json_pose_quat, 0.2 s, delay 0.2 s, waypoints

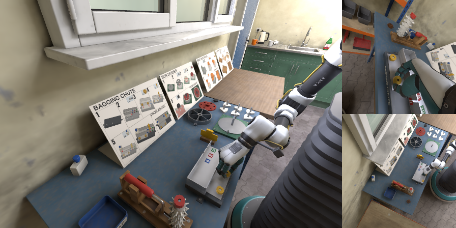R 347 -331 50, 0 1 -100, 93 -37 0, 20, tips 15 31 124, 24 65 125, 7 65 125, -10 43 56, -22 42 51. Base. Camera 798 -217 586, -59 -59 -55, -73 69 4
{"arm": {"position": [0.347, -0.331, 0.050], "rotation": [0.004, -0.828, -0.561, -0.004], "gripper": 0.020, "thumb": [0.015, 0.031, 0.124], "index": [0.024, 0.065, 0.125], "middle": [0.007, 0.065, 0.125], "ring": [-0.010, 0.043, 0.056], "little": [-0.022, 0.042, 0.051]}, "base": [0.000, 0.000, 0.000]}

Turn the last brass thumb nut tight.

{"arm": {"position": [0.348, -0.333, 0.050], "rotation": [0.000, -0.769, -0.639, 0.000], "gripper": 0.023, "thumb": [0.015, 0.028, 0.124], "index": [0.023, 0.068, 0.125], "middle": [0.007, 0.068, 0.125], "ring": [-0.010, 0.042, 0.057], "little": [-0.021, 0.041, 0.052]}, "base": [0.000, 0.001, 0.000]}
